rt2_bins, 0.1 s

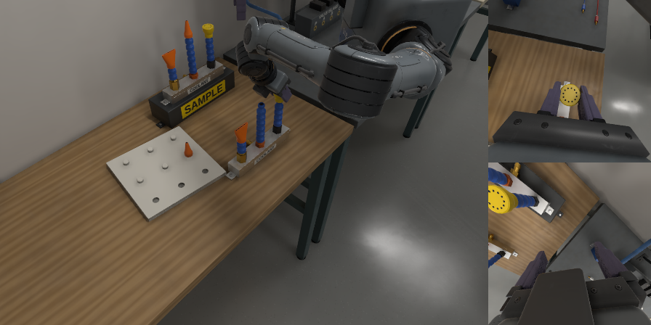R 381 -270 257, 0 0 -100, 0 -100 0, 94. L 304 80 176, -44 -39 -81, -67 75 0, 34. Base. Camera 489 891 804, -7 -67 -74, -99 11 -1

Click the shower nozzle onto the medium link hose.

0 128 128 128 128 128 128 0 128 128 126 128 128 128 189 128 128 128
